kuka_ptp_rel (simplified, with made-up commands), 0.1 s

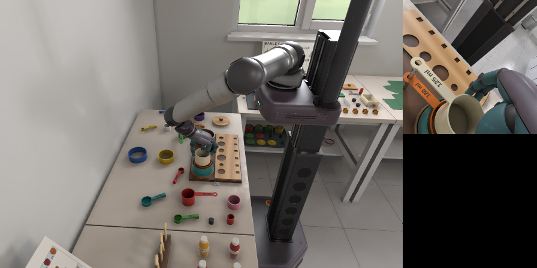R joints -57 82 -50 95 57 78 145, 366 103 117, -1 0 -100, -97 -24 1, 59, tips 15 10 124, 24 84 125, 6 84 125, -10 43 56, -22 42 51. Torso joints 890. Base. Camera 348 966 845, 2 -81 -59, -100 -4 2

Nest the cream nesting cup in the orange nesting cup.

PTP_REL {A1 0.25, A2 0.58, A3 0.42, A4 -0.53, A5 0.26, A6 -0.33, A7 0.17}
GRIP(44.1)
